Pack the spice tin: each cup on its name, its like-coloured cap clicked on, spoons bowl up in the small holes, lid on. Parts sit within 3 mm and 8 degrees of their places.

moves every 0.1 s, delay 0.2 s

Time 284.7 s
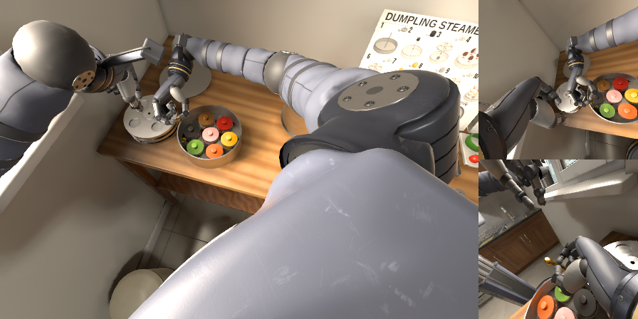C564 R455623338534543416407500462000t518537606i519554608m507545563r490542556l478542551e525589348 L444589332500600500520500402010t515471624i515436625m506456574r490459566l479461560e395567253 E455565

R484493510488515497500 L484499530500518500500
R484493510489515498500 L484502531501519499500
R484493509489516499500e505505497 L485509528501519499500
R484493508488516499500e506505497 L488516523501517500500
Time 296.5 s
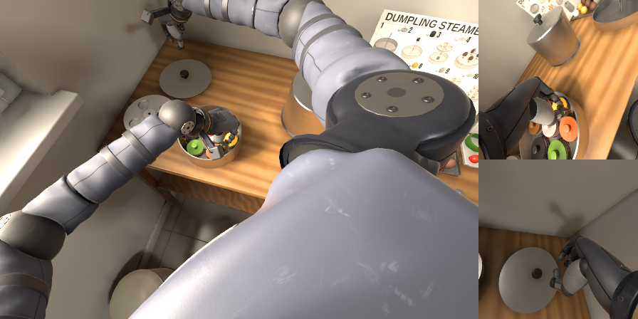C564 R446623417500600500437500578008t517530607i518564608m506543574r490540566l479539560e531567359 L490636331500600501423500436000t516463624i516444625m506455562r490457556l478458551e416587259 E455565

L500512499501500500500
L500507499
hold
L500500500
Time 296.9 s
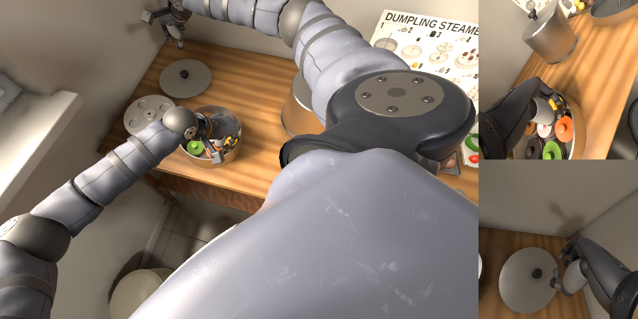C564 R446623417500600500437500578008t517530607i518564608m506543574r490540566l479539560e531567359 L490642330499600501423500437000t516463624i516444625m506455562r490457556l478458551e417589258 E455565

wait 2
L500500500
L500501501
hold
L500501500
L500502499t501491498
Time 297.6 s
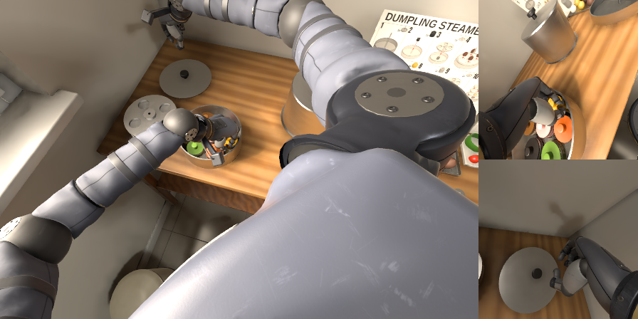C564 R446623417500600500437500578008t517530607i518564608m506543574r490540566l479539560e531567359 L490643331499600501423500437000t516463624i516444625m506455562r490457556l478458551e417589258 E455565

hold
L500500500
hold
hold
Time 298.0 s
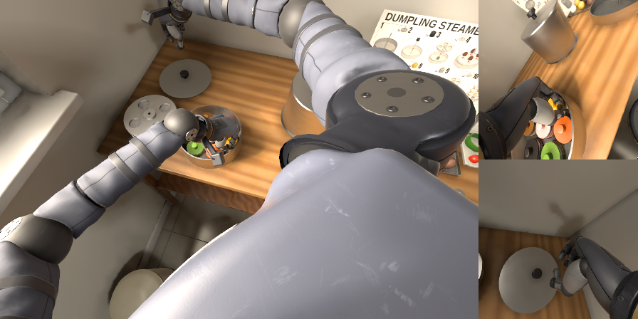C564 R446623418500600500437500578008t517530607i518564608m506543574r490540566l479539560e531567359 L491643331499600502423500437000t515463624i516444625m506455562r490457556l478458551e417590258 E455565

hold
hold
hold
hold
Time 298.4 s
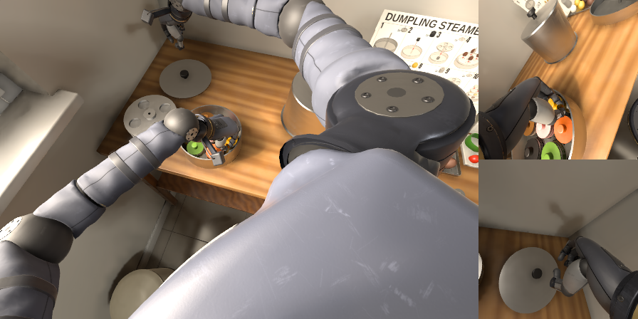C564 R446623417500600500437500578008t517530607i518564608m506543574r490540566l479539560e531567359 L491643331499600501423500437000t515463624i516444625m506455562r490457556l478458551e418590258 E455565

hold
L500501499
L500502499
L500502499499499499500
L499502500
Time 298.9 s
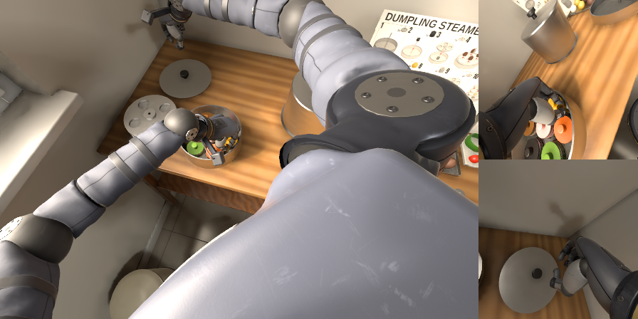C564 R446623417500600500437500578008t517530607i518564608m506543574r490540566l479539560e531567359 L491643331499600501423500437000t515463624i516444625m506455562r490457556l478458551e417590258 E455565

L499503500500500500500
hold
L499504500
L499500500
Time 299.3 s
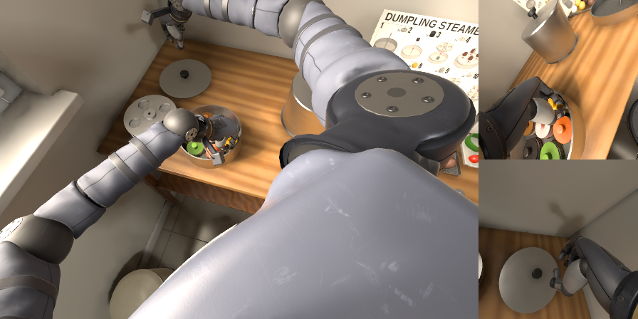C564 R446623418500600500437500578008t517530607i518564608m506543574r490540566l479539560e531567359 L491643331500600501423500436000t515463624i516444625m506455562r490457556l478458551e418590258 E455565

hold
hold
hold
hold
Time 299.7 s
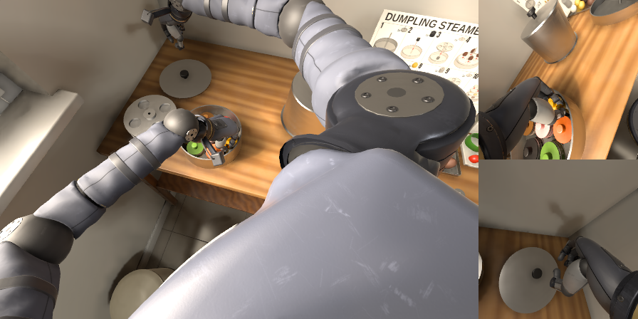C564 R446623417500600500437500578008t517530607i518564608m506543574r490540566l479539560e531567359 L491643331499600501423500436000t515463624i516445625m506455562r490457556l478458551e418590258 E455565

hold
L500491500
L500483500
L500478500
L500480499
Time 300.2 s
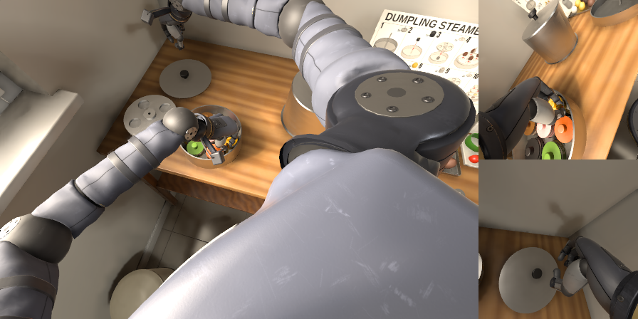C564 R446623417500600500437500578008t517530607i518564608m506543574r490540566l479539560e531567359 L491640331499600501423500436000t515463624i516445625m506455562r490457556l478458551e417589258 E455565

hold
L500501499
L500504500
hold
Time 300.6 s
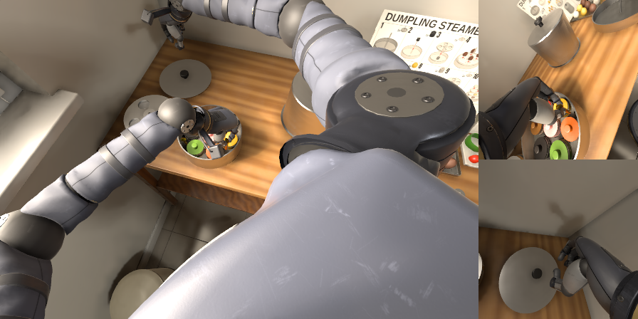C564 R446623418500600500437500578008t517530607i518564608m506543574r490540566l479539560e531567359 L490635331499600501423500436000t515463624i516445625m506455562r490457556l478458551e416587259 E455565

hold
hold
L500508500
L500515501
L500517501
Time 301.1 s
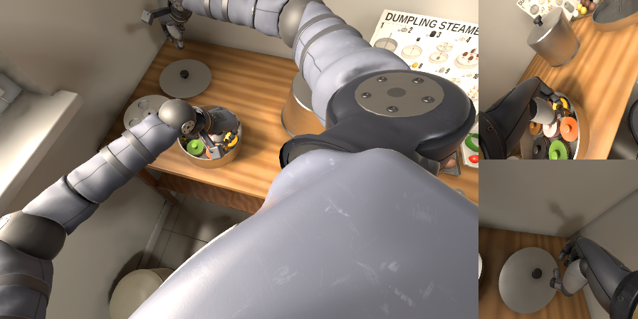C564 R446623417500600500437500578008t517530607i518564608m506543574r490540566l479539560e531567359 L491636331499600501423500436000t515463624i516445625m506455562r490457556l478458551e416587259 E455565

L500513501
L500507500
hold
L500500499
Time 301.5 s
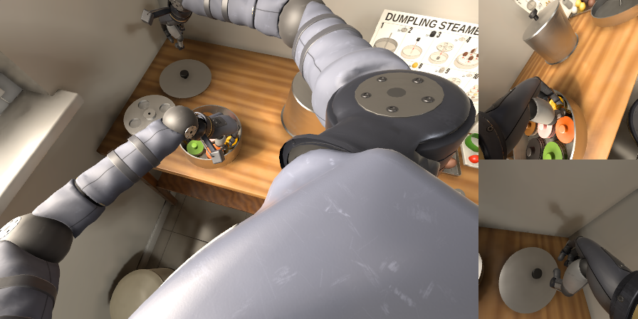C564 R446623417500600500437500578008t517530607i518564608m506543574r490540566l479539560e531567359 L491642331499600501423500436000t515463624i516445625m506455562r490457556l478458551e418590258 E455565

hold
L500500500
L500501500
hold
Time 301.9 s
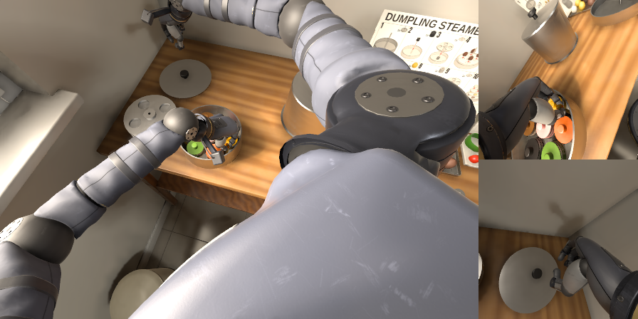C564 R446623417500600500437500578008t517530607i518564608m506543574r490540566l479539560e531567359 L491642331499600501423500436000t515463624i516445625m506455562r490457556l478458551e418590258 E455565

L500501500
L500501500
L501502500
hold
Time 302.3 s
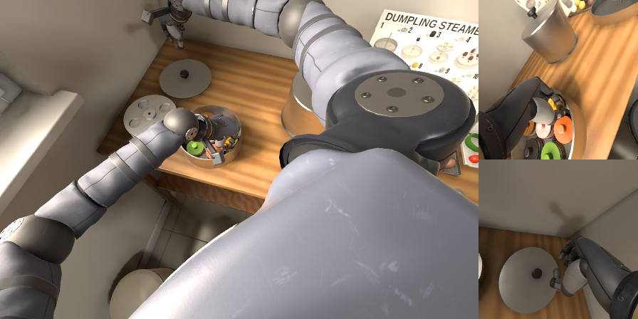C564 R446623417500600500437500578008t517530607i518564608m506543574r490540566l479539560e531567359 L491643331499600501423500436000t515463624i516445625m506455562r490457556l478458551e418590258 E455565

L500502500
hold
Lt501490496i501509497
L500500500
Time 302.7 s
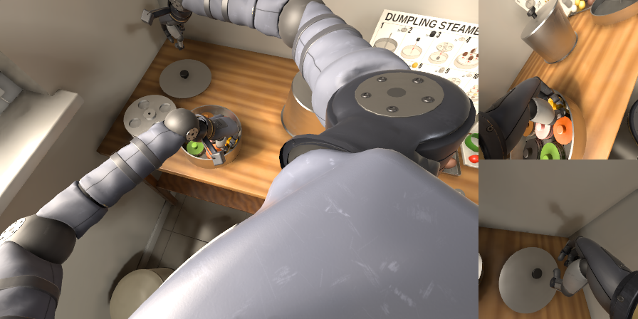C564 R446623418500600500437500578008t517530607i518564608m506543574r490540566l479539560e531567359 L491643331499600501423500436000t515463624i516445625m506455562r490457556l478458551e418590258 E455565

hold
hold
hold
hold
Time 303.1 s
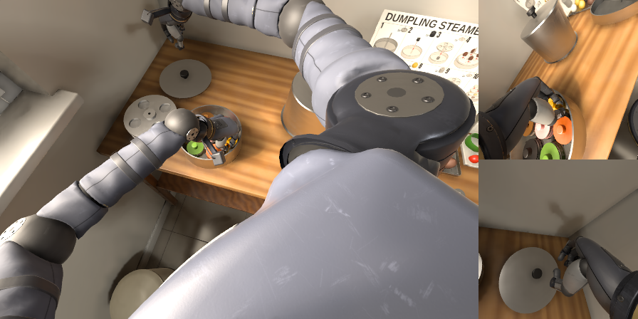C564 R446623417500600500437500578008t517530607i518564608m506543574r490540566l479539560e531567359 L491644331499600501423500436000t515463624i516445625m506455562r490457556l478458551e418590258 E455565

hold
L500491499
L500483499
L499478500
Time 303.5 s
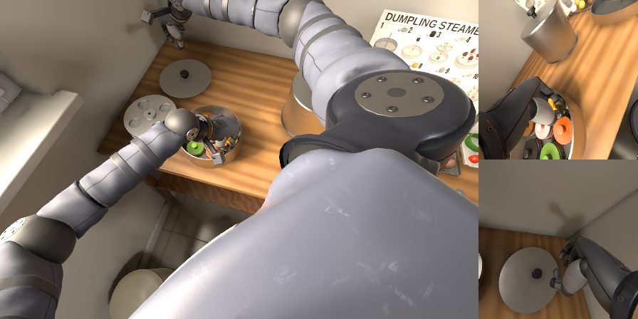C564 R446623417500600500437500578008t517530607i518564608m506543574r490540566l479539560e531567359 L491642331499600501423500436000t515463624i516445625m506455562r490457556l478458551e418590258 E455565

L499480500
L500490500
L500501500
hold
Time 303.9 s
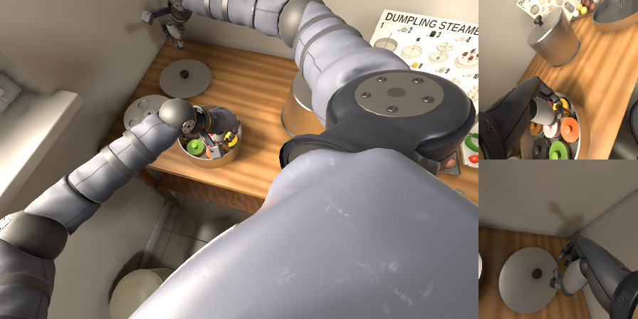C564 R446623418500600500437500578008t517530607i518564608m506543574r490540566l479539560e531567359 L491635331499600501423500436000t515463624i516445625m506455562r490457556l478458551e416587259 E455565

hold
L500501499
hold
hold
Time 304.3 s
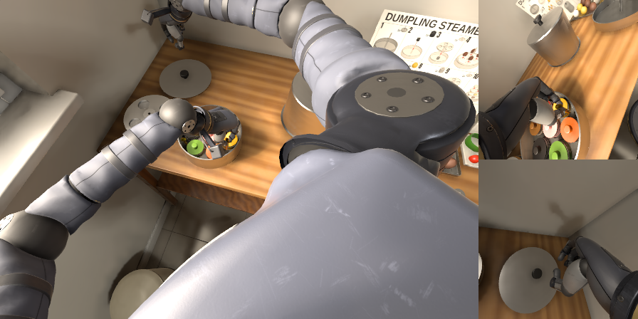C564 R446623417500600500437500578008t517530607i518564608m506543574r490540566l479539560e531567359 L491636331499600501423500436000t515463624i516445625m506455562r490457556l478458551e417587259 E455565

hold
L498507499
L497514498
L498516497
L499513498
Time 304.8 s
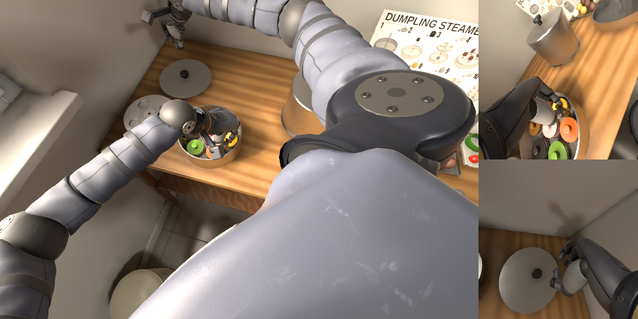C564 R446623417500600500437500578008t517530607i518564608m506543574r490540566l479539560e531567359 L490638331499600501423500436000t515463624i516445625m506455562r490457556l478458551e417589258 E455565

L500508499
hold
hold
hold
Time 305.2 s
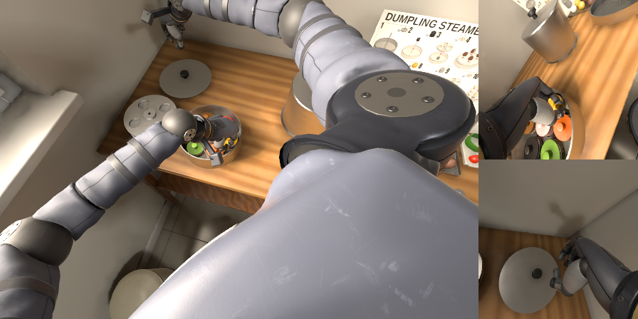C564 R446623417500600500437500578008t517530607i518564608m506543574r490540566l479539560e531567359 L490643330499600501423500436000t515463624i516445625m506455562r490457556l478458551e417591257 E455565

L500500500
hold
L500501500
hold
L500502500
hold
L500502500
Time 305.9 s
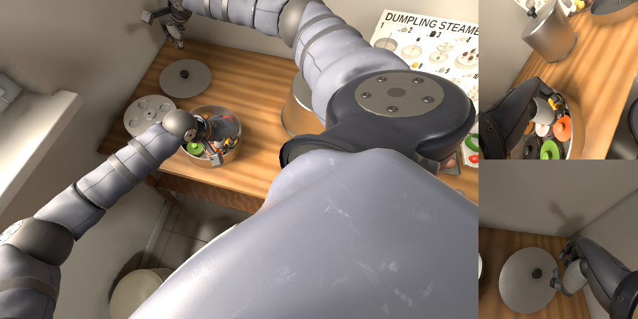C564 R446623417500600500437500578008t517530607i518564608m506543574r490540566l479539560e531567359 L490643330499600501423500436000t515463624i516445625m506455562r490457556l478458551e417591257 E455565

hold
hold
hold
L500502500
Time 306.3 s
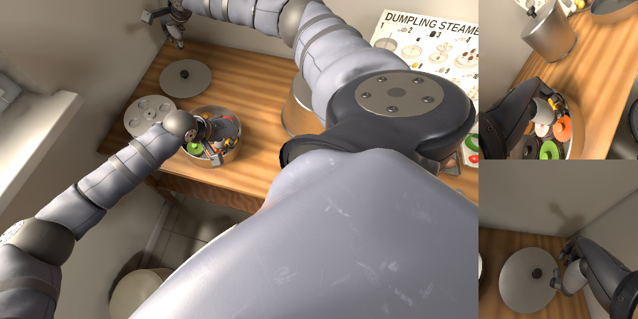C564 R446623418500600500437500578008t517530607i518564608m506543574r490540566l479539560e531567359 L490644331499600501423500436000t515462623i516445625m506455562r490457556l478458551e418591257 E455565

L500502499
L500503499
hold
L499504499t502492498i502510496
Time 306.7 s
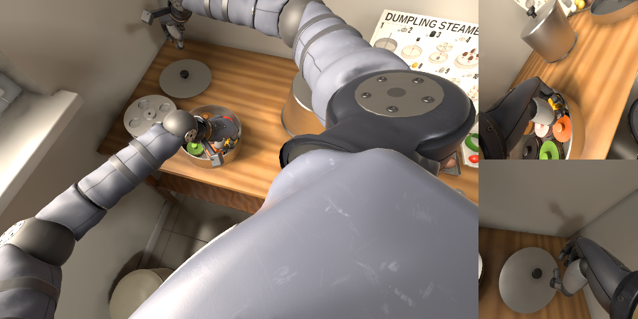C564 R446623418500600500437500578008t517530607i518564608m506543574r490540566l479539560e531567359 L490644331499600501423500436000t515462623i516445625m506455562r490457556l478458551e418591257 E455565

L500500500
hold
hold
hold
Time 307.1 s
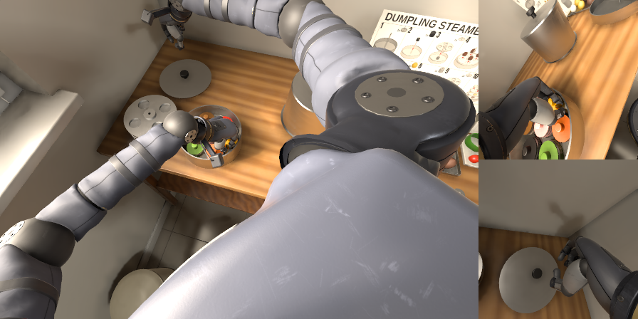C564 R446623418500600500437500578008t517530607i518564608m506543574r490540566l479539560e531567359 L490644330499600501423500436000t515463624i517445625m506455562r490457556l478458551e418591257 E455565

hold
hold
L499492499
L499484499
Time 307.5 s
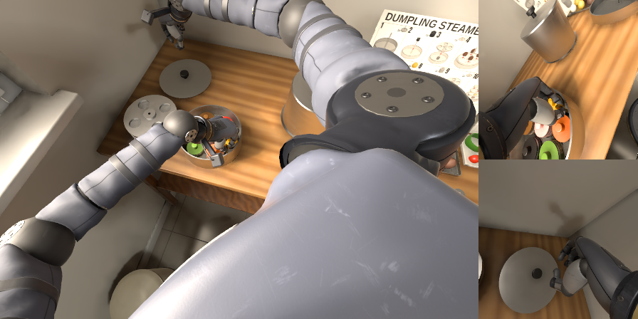C564 R446623418500600500437500577008t517530607i518564608m506543574r490540566l479539560e531567359 L490644330499600501423500436000t515463624i517446625m506455562r490457556l478458551e418591257 E455565

L500478500
L500479500
L500490500
L500501500
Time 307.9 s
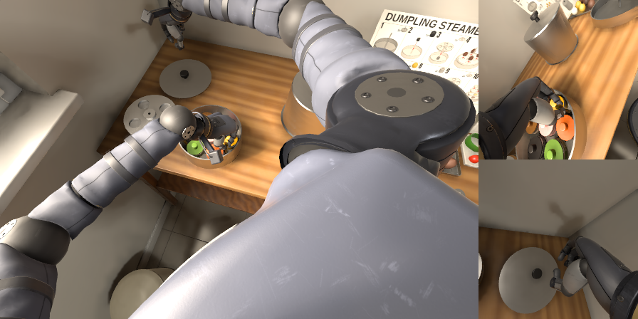C564 R446623417500600500437500578008t517530607i518564608m506543574r490540566l479539560e531566359 L490637330499600501423500436000t515463624i517446625m506455562r490457556l478458551e416588258 E455565

hold
hold
hold
L502507499
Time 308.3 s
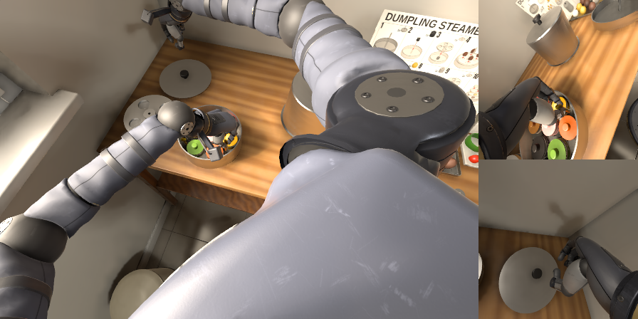C564 R446623417500600500437500578008t517530607i518564608m506543574r490540566l479539560e531566359 L490636330499600501423500436000t515463624i517446625m506455562r490457556l478458551e416588258 E455565

L504515499
L504517499
L502513499
L500507500
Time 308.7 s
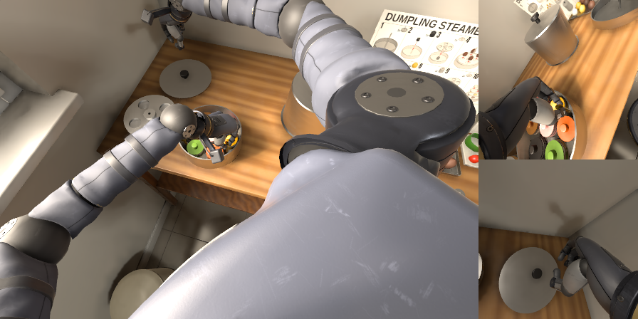C564 R446623418500600500437500578008t517530607i518564608m506543574r490540566l479539560e531567359 L491640330499600501423500436000t515463624i517446625m506455562r490457556l478458551e418590257 E455565

hold
hold
L500500499
hold
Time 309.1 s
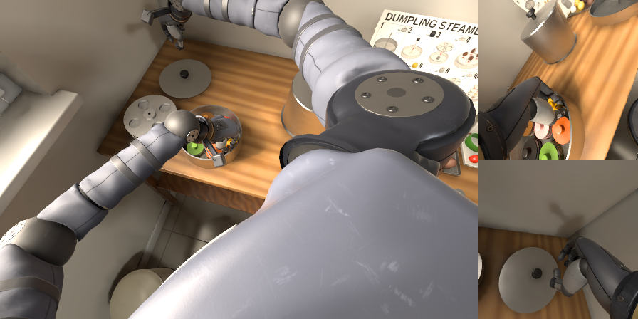C564 R446623417500600500437500578008t517530607i518564608m506543574r490540566l479539560e531567359 L491643330499600501423500436000t515463624i517446625m506455562r490457556l478458551e418591257 E455565

hold
L499501500
hold
L500502499t503490497i501508497
L500502499
hold
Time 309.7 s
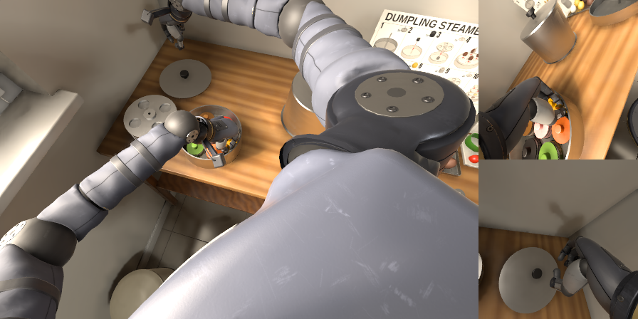C564 R446623417500600500437500578008t517530607i518564608m506543574r490540566l479539560e531567359 L491644330499600501423500436000t515463624i517445625m506455562r490457556l478458551e418592257 E455565

L500502500
hold
L500500500
hold
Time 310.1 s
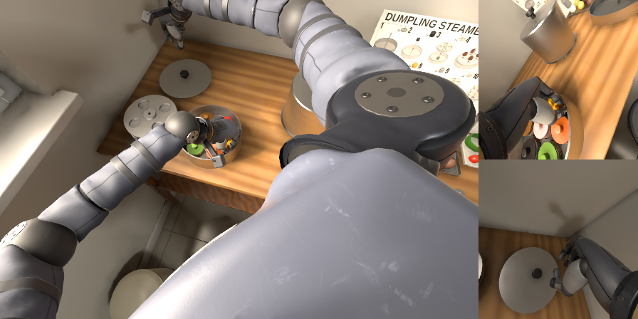C564 R446623418500600500437500578008t517530607i518564608m506543574r490540566l479539560e531567359 L491644330499600501423500436000t516462624i517445625m506455562r490457556l478458551e418592257 E455565

hold
hold
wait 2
L500492500
L500484500
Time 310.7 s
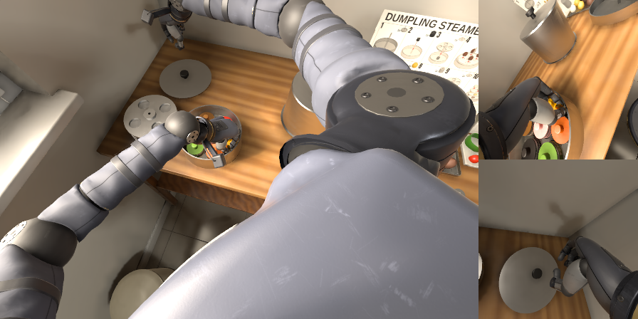C564 R446623417500600500437500578008t517530607i518564608m506543574r490540566l479539560e531567359 L491644330499600501423500436000t516462624i516445625m506455562r490457556l478458551e418592257 E455565

L500478500
L500479500
hold
L500500500t501491497i501509497
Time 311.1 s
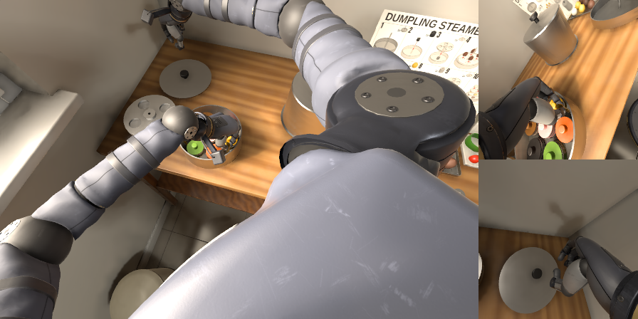C564 R446623417500600500437500578008t517530607i518564608m506543574r490540566l479539560e531567359 L491637330499600501423500436000t516462624i516445625m506455562r490457556l478458551e417589258 E455565

L500504500
hold
hold
hold
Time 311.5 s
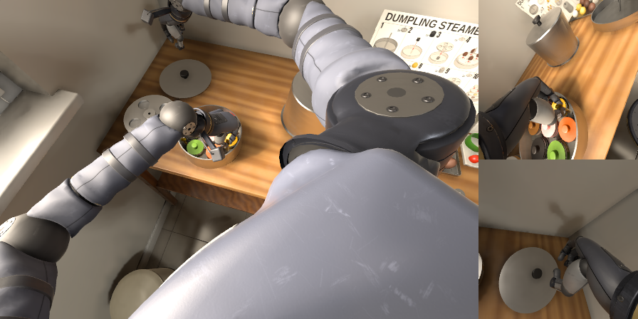C564 R446623417500600500437500578008t517530607i518564608m506543574r490540566l479539560e531567359 L491636330499600501423500436000t516462624i516445625m506455562r490457556l478458551e417589258 E455565

L499508500
L497515502
L497516502
L499513501
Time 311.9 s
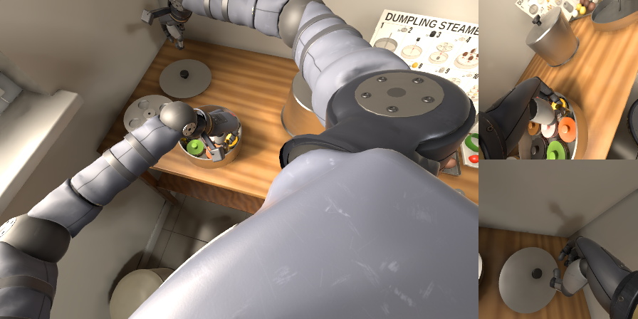C564 R446623418500600500437500578008t517530607i518564608m506543574r490540566l479539560e531567359 L491637330499600501423500436000t516462624i516445625m506455562r490457556l478458551e417589258 E455565

L500507499500500501500
L500502499
hold
L500500500
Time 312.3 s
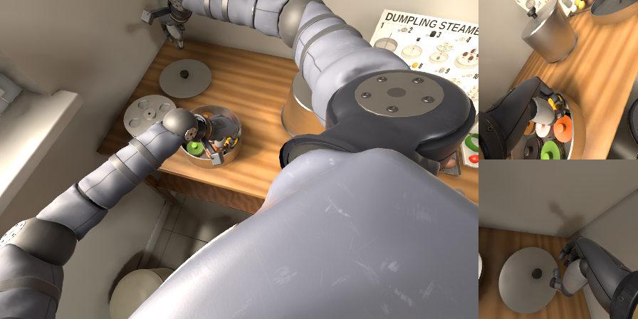C564 R446623417500600500437500578008t517530607i518564608m506543574r490540566l479539560e531566359 L490643331499600501423499436000t516462624i516445625m506455562r490457556l478458551e418591257 E455565

hold
L500501500
L500501501
L500501501
L500501500
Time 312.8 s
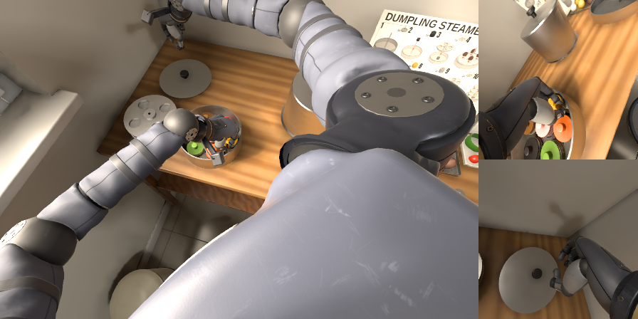C564 R446623417500600500437500578008t517530607i518564608m506543574r490540566l479539560e531567359 L490643331498600501423499436000t516462624i516445625m506455562r490457556l478458551e418591257 E455565

hold
L500501499
L500501500
L500502500
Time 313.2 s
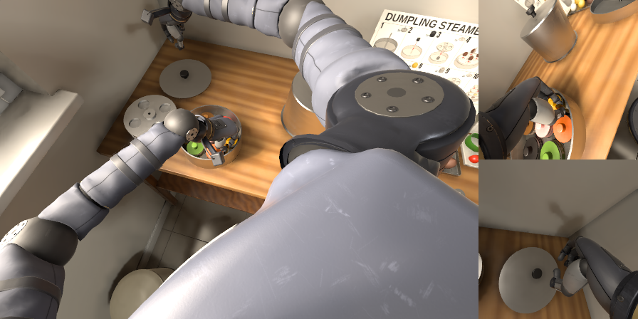C564 R446623417500600500437500578008t517530607i518564608m506543574r490540566l479539560e531567359 L490644331499600501423499436000t516462624i516445625m506455562r490457556l478458551e419591257 E455565

hold
hold
L500500500
hold
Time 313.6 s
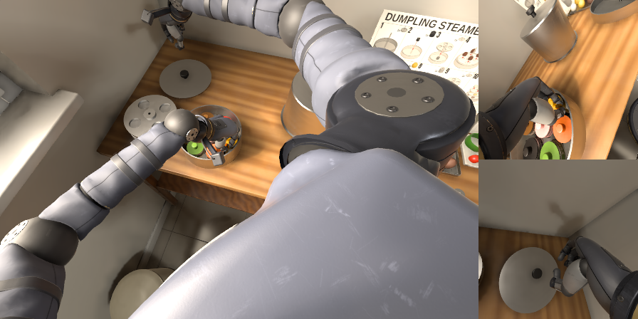C564 R446623418500600500437500578008t517530607i518564608m506543574r490540566l479539560e531567359 L490644331499600501423499436000t516462624i516445625m506455562r490457556l478458551e419592257 E455565

hold
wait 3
L499492499500500499500
L499484499
L499478500
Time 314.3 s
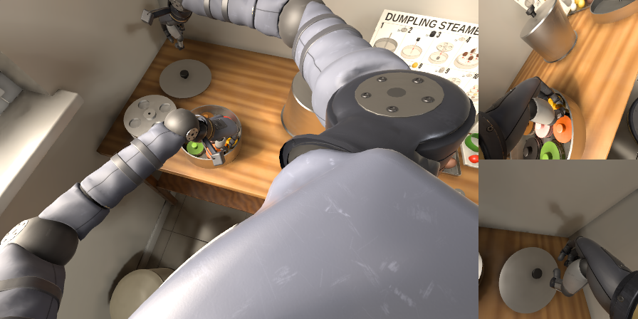C564 R446623417500600500437500578008t517530607i518564608m506543574r490540566l479539560e531567359 L490644331499600501423499436000t516462624i516445625m506455562r490457556l478458551e419591257 E455565

L500479500
L500489500
L500501500
L500504500
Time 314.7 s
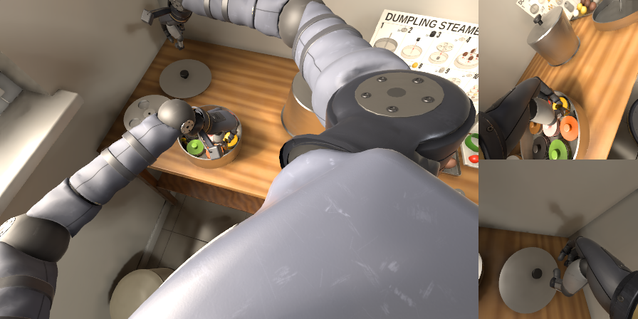C564 R446623418500600500437500578008t517530607i518564608m506543574r490540566l479539560e531567359 L490635331499600501423500436000t516462624i516445625m506455562r490457556l478458551e417589258 E455565

hold
hold
L501508497
L502515496
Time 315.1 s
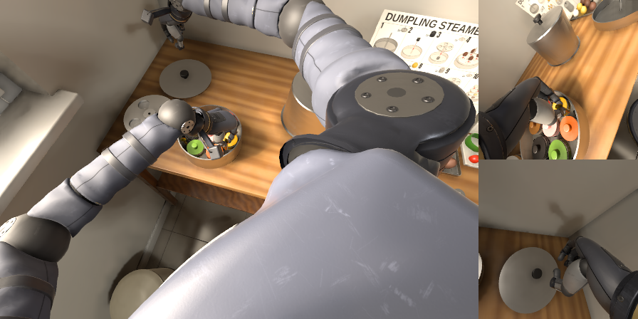C564 R446623417500600500437500578008t517530607i518564608m506543574r490540566l479539560e531567359 L490636331499600501423500436000t516462624i516445625m506455562r490457556l478458551e417589258 E455565

L501517497t500492497
L500513499
L500508499
hold
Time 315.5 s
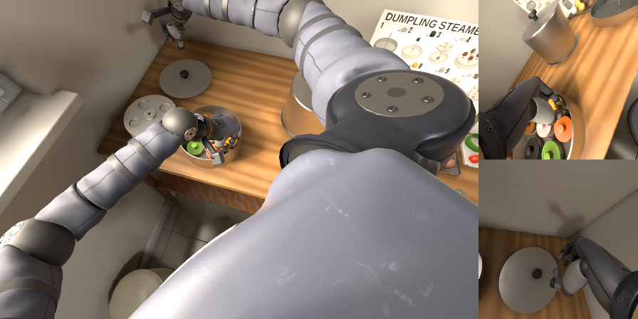C564 R446623417500600500437500578008t517530607i518564608m506543574r490540566l479539560e531567359 L490642330499600501423500436000t515462624i516445625m506455562r490457556l478458551e418592257 E455565

hold
hold
hold
L499500500
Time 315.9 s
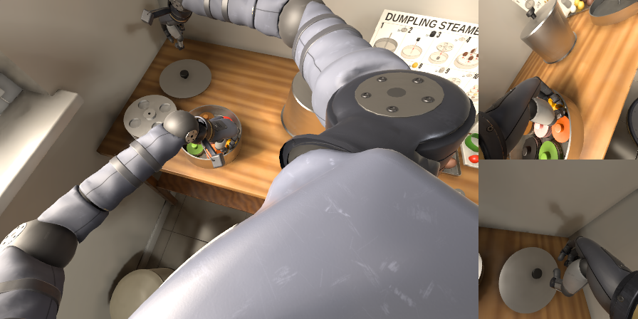C564 R446623417500600500437500578008t517530607i518564608m506543574r490540566l479539560e531567359 L491643330499600501423500436000t515463624i516445625m506455562r490457556l478458551e418592256 E455565

L499501500
hold
L500501500
L500501500
hold
